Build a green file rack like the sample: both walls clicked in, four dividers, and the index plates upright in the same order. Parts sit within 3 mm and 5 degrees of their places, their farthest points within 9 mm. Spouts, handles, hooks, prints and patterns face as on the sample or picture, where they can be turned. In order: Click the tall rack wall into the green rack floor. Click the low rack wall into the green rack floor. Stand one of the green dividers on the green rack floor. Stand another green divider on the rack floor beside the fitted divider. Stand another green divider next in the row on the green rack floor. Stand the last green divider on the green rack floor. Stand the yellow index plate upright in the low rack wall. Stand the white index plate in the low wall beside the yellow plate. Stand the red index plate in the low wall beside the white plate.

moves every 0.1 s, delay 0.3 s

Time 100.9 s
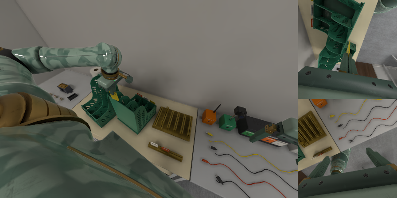C548 R602589271500600500580500441110e626535203 L449591345479597513452502412001e393536319 E536548

L436513514500505502500e485519459
L436515514500505502500e491523464
L437519514500504501500e495524469
L439524514500504501500e499523477
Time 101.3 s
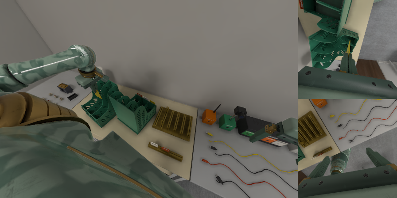C548 R602589271500600500580500441110e626535203 L422595353479597514446501416001e380545298 E536548

L442530515500503501500e502522485
L446535515500503501500e504520493
L452542514e506520499
L459549513501501501500e507517504
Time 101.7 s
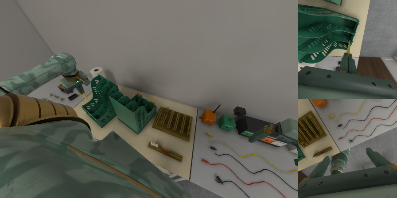C548 R602590271500600500580500441110e626536203 L395606360480597515440500420001e378556286 E536548

L470552511e509518507
L481550507e509516508
L490539503e507512506
L495526501e505509504
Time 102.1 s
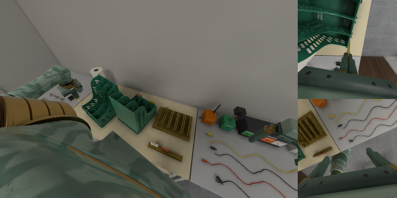C548 R602590271500600500580500441110e626536203 L376625367480597515439500421001e380563285 E536548

L497513499
hold
L499501499
L500500500
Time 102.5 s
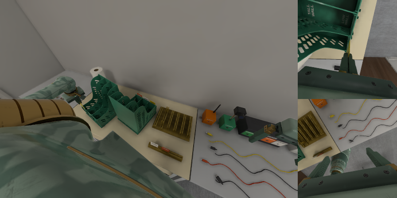C548 R602590271500600500580500441110e626535203 L373639368479596516439500421001e383569289 E536548

L500500500
L498502498500501501500
L497505497
L498507498
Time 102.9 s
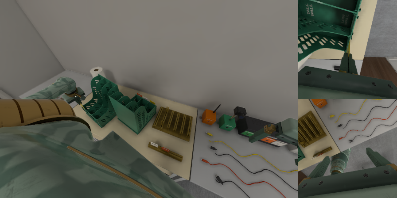C548 R602590271500600500580500441110e626535203 L372640368479596516439500421001e384569289 E536548

L499506500
L500506500
L500506500
L500508500
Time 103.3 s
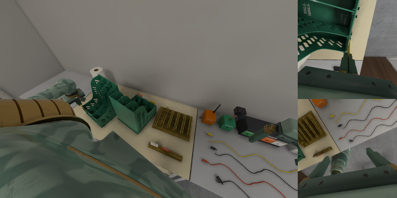C548 R602590271500600500580500441110e626535203 L371642368478596516438499422001e384570288 E536548

L500512500e506509501
L499517500e512521499
L500520500e516527498
L500518499e514522499
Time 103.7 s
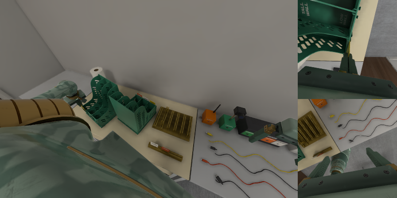C548 R602590271500600500580500441110e626536203 L371646368478596516438499422001e384571289 E536548

L500511500500500500527e510512500
L500505500
hold
L500500499
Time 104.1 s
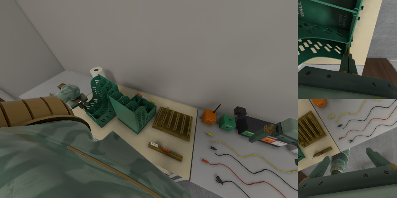C548 R602590271500600500580500441110e626535203 L371654368478596516438499422001e390580289 E536548

hold
hold
L500489500
L501477500
L503464499e489488492
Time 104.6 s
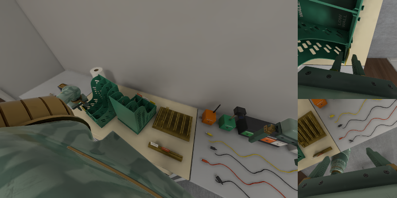C548 R602590271500600500580500441110e626536203 L371655368478596516438499422028e392582289 E536548

L505453497e488486490
L512446495500499500500e487484489
L521444493e488483491
L532449491500499500500e490484495
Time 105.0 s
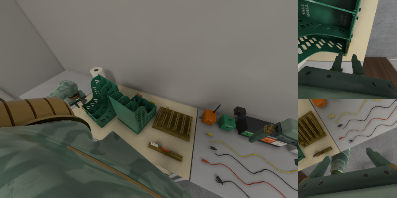C548 R602590271500600500580500441110e626536203 L372643367478596517438500422028e388578287 E536548

L541455491500498500500e491483500
L549465492499497499500e493481509
L556473495499497499500e495478518
L560481497499497499500e498475527
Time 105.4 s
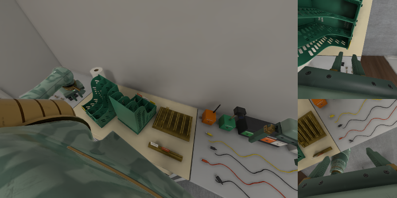C548 R602590271500600500580500441110e626536203 L383620364478596517439500421028e383572283 E536548

L561486499500496499500e500466535
L562490499500496499500e504454543
L563494497500496499500e512451548
L564497494500496499500e522458551
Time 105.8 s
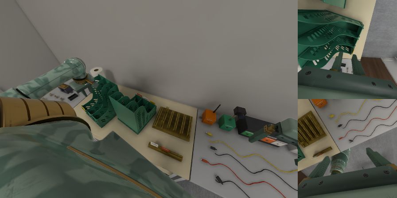C548 R602590271500600500580500441110e626536203 L408609362478596516443501418028e381562289 E536548

L564499490500496499500
L563499484499496498500
L560499478500495498500
L555499470500495499500
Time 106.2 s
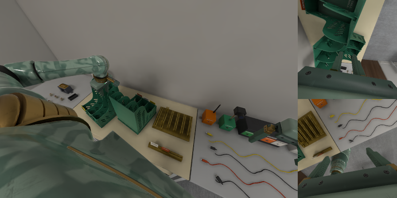C548 R602590271500600500580500441110e626536203 L435607359477596516448501415028e386543309 E536548

L552499463500496499500
L549499458500496499500
L546500455500496499500
L543503454500497499500
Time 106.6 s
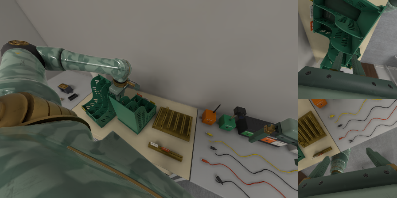C548 R602590271500600500580500441110e626536203 L460606348476596514454502411028e402534327 E536548

L542506452499497499500
L542511454499497499500
L542517456
L541525460500499499500
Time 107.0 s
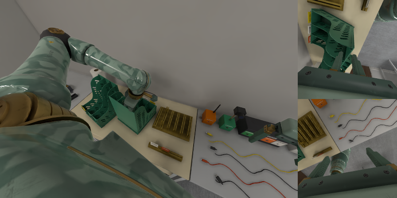C548 R602590271500600500580500441110e626536203 L479607328476596514458503409028e424530340 E536548

L540533466
L535543474
L528552482
L518558489
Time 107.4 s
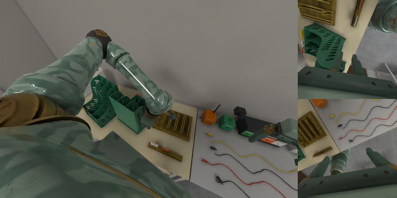C548 R602590271500600500580500441110e626536203 L497617310476596513460503408028e456532344 E536548

L510560494
L504557498
L501550500
L500538501500500499500
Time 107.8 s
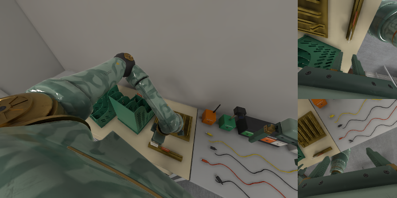C548 R602590271500600500580500441110e626536203 L508640303476596513460502408028e475549340 E536548

L500525501
L500513501
hold
hold
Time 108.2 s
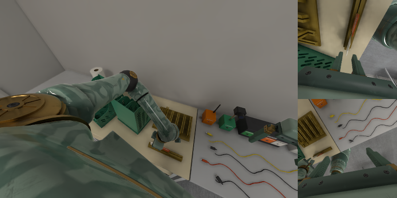C548 R602590271500600500580500441110e626536203 L508659302476596513461502408028e476565335 E536548

hold
L500507500
L500514500499500499500
L500516500
L500513501
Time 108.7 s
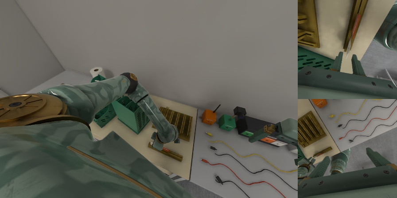C548 R602590271500600500580500441110e626536203 L508661303477596513460503408028e476567334 E536548

L500507500
L500502500
hold
L499500500500500500472
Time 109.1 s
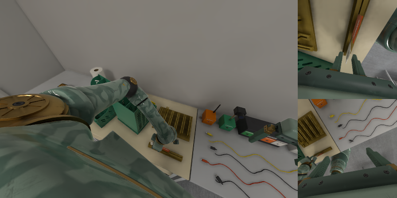C548 R602590271500600500580500441110e626536203 L509668303477597512461502408028e476571332 E536548

hold
hold
hold
hold
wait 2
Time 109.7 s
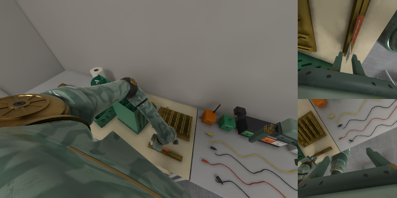C548 R602590271500600500580500441110e626536203 L509668303478597512460502408028e475571332 E536548

hold
L500498500
L500490500
L500481500
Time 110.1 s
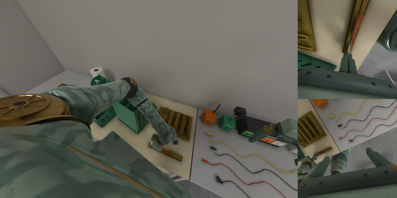C548 R602590271500600500580500441110e626536203 L508668303477597512460502408001e475571332 E536548

L500478500
L500480500
L500488500
hold
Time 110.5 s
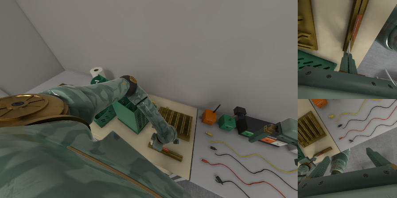C548 R602590271500600500580500441110e626536203 L508664303477597512460502408001e475569334 E536548

hold
hold
hold
L499490500
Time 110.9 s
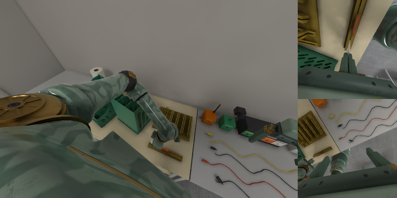C548 R602590271500600500580500441110e626536203 L508659303478597512460502408001e475565335 E536548

L497478500
L492466503
L484458506
L472456511
L461459515
